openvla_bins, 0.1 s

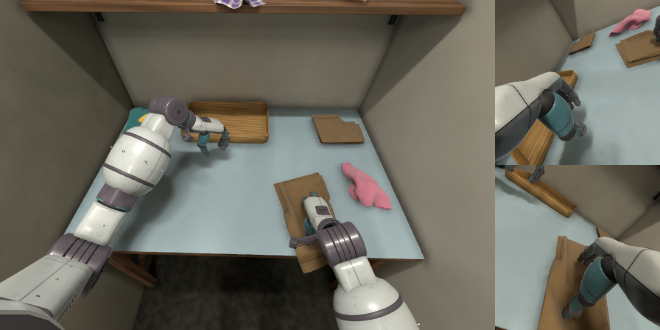R 200 187 748, 2 51 86, 9 -86 50, 110, tips 21 -8 153, 30 123 154, 6 123 155. L -125 -62 858, 0 63 77, -79 48 -39, 45, tips 21 -26 153, 30 -91 155, 6 -91 155. Base. Camera 1529, 0 -63 -78

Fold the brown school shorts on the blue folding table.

127 129 128 128 128 128 241 128 128 128 128 128 128 128 128 128 128 128 128 128 128 128 96 128 128 128 128 128 128 128 128 128 128 128 128
